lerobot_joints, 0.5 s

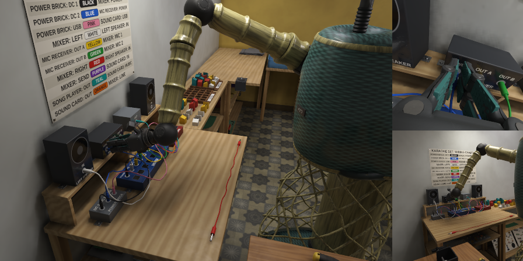R joints 117 4 30 101 43 71 144, 895 -90 186, 85 -38 -37, -41 -91 1, 10. Torso joints 667. Base. Camera 736 912 762, -14 -87 -46, -99 15 2
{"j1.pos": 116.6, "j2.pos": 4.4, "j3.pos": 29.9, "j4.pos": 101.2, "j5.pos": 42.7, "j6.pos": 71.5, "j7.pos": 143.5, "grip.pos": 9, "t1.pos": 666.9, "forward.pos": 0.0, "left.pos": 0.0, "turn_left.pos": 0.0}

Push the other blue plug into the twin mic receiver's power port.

{"j1.pos": 116.2, "j2.pos": 4.8, "j3.pos": 29.5, "j4.pos": 99.7, "j5.pos": 41.9, "j6.pos": 70.5, "j7.pos": 143.1, "grip.pos": 5, "t1.pos": 666.8, "forward.pos": 0.0, "left.pos": 0.0, "turn_left.pos": 0.0}
